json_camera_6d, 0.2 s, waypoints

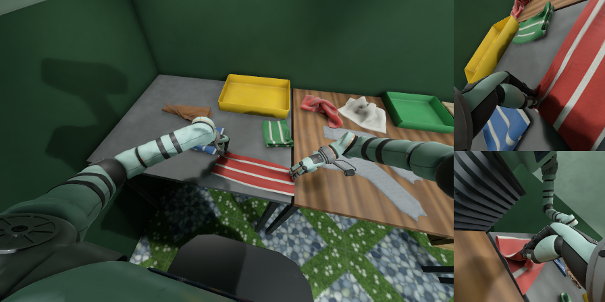R 250 92 610, -43 62 65, -87 -8 -49, 0, tips 10 36 104, 17 33 102, 2 42 107. L -18 6 705, -3 69 73, -57 58 -57, 0, tips 14 -37 105, 19 -46 107, 4 -34 102. Base. Head 14 49. Camera 1382, -3 -58 -81
{"right": {"position": [0.250, 0.092, 0.610], "rotation": [0.253, 0.780, -0.573, -0.866, -0.081, -0.493], "gripper": 0.000, "thumb": [0.010, 0.036, 0.104], "index": [0.017, 0.033, 0.102], "middle": [0.002, 0.042, 0.107]}, "left": {"position": [-0.018, 0.006, 0.705], "rotation": [0.819, 0.432, -0.376, -0.572, 0.585, -0.575], "gripper": 0.000, "thumb": [0.014, -0.037, 0.105], "index": [0.019, -0.046, 0.107], "middle": [0.004, -0.034, 0.102]}, "base": [0.000, 0.000, 0.000], "head": [0.250, 0.848]}

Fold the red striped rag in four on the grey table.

{"right": {"position": [0.250, 0.092, 0.611], "rotation": [0.254, 0.779, -0.573, -0.866, -0.081, -0.493], "gripper": 0.000, "thumb": [0.011, 0.036, 0.101], "index": [0.017, 0.035, 0.101], "middle": [0.004, 0.045, 0.105]}, "left": {"position": [-0.018, 0.006, 0.705], "rotation": [0.820, 0.432, -0.376, -0.572, 0.585, -0.575], "gripper": 0.000, "thumb": [0.018, -0.071, 0.084], "index": [0.015, -0.018, 0.092], "middle": [0.005, -0.030, 0.099]}, "base": [0.000, 0.000, 0.000], "head": [0.248, 0.848]}
